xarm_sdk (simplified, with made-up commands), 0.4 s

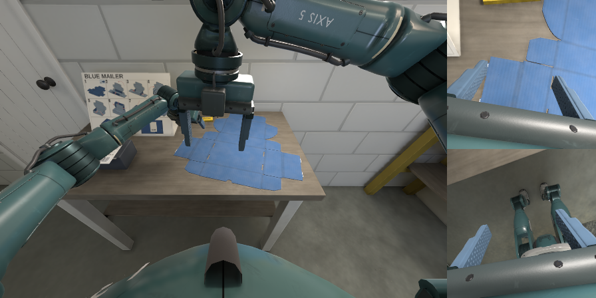R 350 17 1151, -6 5 -100, -8 -100 -5, 94. L 697 138 955, 53 -15 -84, -25 -97 2, 94. Base. Head 0 43. Camera 111 1 1351, 73 0 -68, 0 -100 0
right.set_servo_cartesian([349.5, 16.6, 1150.5, -177.2, 3.4, -4.4])
right.set_gripper_position(726)
left.set_servo_cartesian([697.2, 138.2, 955.1, 178.8, -33.3, -13.8])
left.set_gripper_position(726)
base.move(0.0, 0.0, 0.0)
head.move(-0.1, 43.0)

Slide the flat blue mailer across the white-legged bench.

right.set_servo_cartesian([344.9, 25.0, 1137.2, -168.8, 24.1, -24.8])
right.set_gripper_position(312)
left.set_servo_cartesian([715.6, 132.9, 917.9, 178.8, -33.2, -13.8])
left.set_gripper_position(312)
base.move(0.0, 0.1, 0.0)
head.move(0.0, 42.9)
